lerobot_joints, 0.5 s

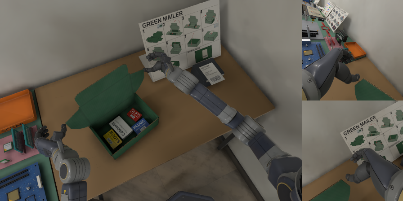R joints 29 52 -50 75 10 -51 101, 742 -192 179, 66 53 -53, 62 -78 0, 49, tips 15 15 125, 24 79 126, 6 79 125, -10 40 65, -21 39 59. L joints 46 56 -70 89 5 -62 123, 690 261 179, 77 -37 -53, -43 -90 0, 52, tips 15 -13 124, 21 -80 125, 4 -80 125, -12 -81 122, -28 -83 109. Torso joints 537. Base. Camera 268 109 883, 39 -26 -88, -56 -83 -1
{"right_j1.pos": 29.1, "right_j2.pos": 52.1, "right_j3.pos": -49.6, "right_j4.pos": 75.0, "right_j5.pos": 9.5, "right_j6.pos": -50.7, "right_j7.pos": 100.5, "right_grip.pos": 51, "right_thumb_x.pos": 15.1, "right_thumb_y.pos": 15.1, "right_thumb_z.pos": 124.7, "right_index_x.pos": 23.5, "right_index_y.pos": 79.1, "right_index_z.pos": 125.6, "right_middle_x.pos": 5.8, "right_middle_y.pos": 78.9, "right_middle_z.pos": 125.4, "right_ring_x.pos": -10.0, "right_ring_y.pos": 40.2, "right_ring_z.pos": 65.4, "right_little_x.pos": -21.2, "right_little_y.pos": 39.4, "right_little_z.pos": 59.2, "left_j1.pos": 46.1, "left_j2.pos": 56.2, "left_j3.pos": -69.9, "left_j4.pos": 88.8, "left_j5.pos": 4.7, "left_j6.pos": -61.6, "left_j7.pos": 123.2, "left_grip.pos": 54, "left_thumb_x.pos": 15.2, "left_thumb_y.pos": -13.3, "left_thumb_z.pos": 124.1, "left_index_x.pos": 20.6, "left_index_y.pos": -80.3, "left_index_z.pos": 125.5, "left_middle_x.pos": 4.1, "left_middle_y.pos": -80.0, "left_middle_z.pos": 125.2, "left_ring_x.pos": -12.2, "left_ring_y.pos": -80.8, "left_ring_z.pos": 121.9, "left_little_x.pos": -27.5, "left_little_y.pos": -83.2, "left_little_z.pos": 109.0, "t1.pos": 537.1, "forward.pos": 0.0, "left.pos": 0.0, "turn_left.pos": 0.0}

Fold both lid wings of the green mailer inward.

{"right_j1.pos": 29.4, "right_j2.pos": 48.2, "right_j3.pos": -50.2, "right_j4.pos": 82.2, "right_j5.pos": 4.1, "right_j6.pos": -55.7, "right_j7.pos": 104.4, "right_grip.pos": 55, "right_thumb_x.pos": 14.9, "right_thumb_y.pos": 12.8, "right_thumb_z.pos": 124.8, "right_index_x.pos": 23.5, "right_index_y.pos": 80.1, "right_index_z.pos": 125.8, "right_middle_x.pos": 5.8, "right_middle_y.pos": 79.8, "right_middle_z.pos": 125.6, "right_ring_x.pos": -10.0, "right_ring_y.pos": 40.2, "right_ring_z.pos": 66.7, "right_little_x.pos": -21.0, "right_little_y.pos": 39.7, "right_little_z.pos": 59.5, "left_j1.pos": 45.9, "left_j2.pos": 54.5, "left_j3.pos": -71.8, "left_j4.pos": 94.2, "left_j5.pos": 0.9, "left_j6.pos": -67.9, "left_j7.pos": 126.8, "left_grip.pos": 54, "left_thumb_x.pos": 15.3, "left_thumb_y.pos": -13.0, "left_thumb_z.pos": 124.1, "left_index_x.pos": 20.6, "left_index_y.pos": -80.5, "left_index_z.pos": 125.5, "left_middle_x.pos": 4.1, "left_middle_y.pos": -80.2, "left_middle_z.pos": 125.3, "left_ring_x.pos": -12.2, "left_ring_y.pos": -80.7, "left_ring_z.pos": 121.9, "left_little_x.pos": -27.5, "left_little_y.pos": -83.1, "left_little_z.pos": 109.0, "t1.pos": 536.6, "forward.pos": -0.1, "left.pos": 0.0, "turn_left.pos": 0.0}
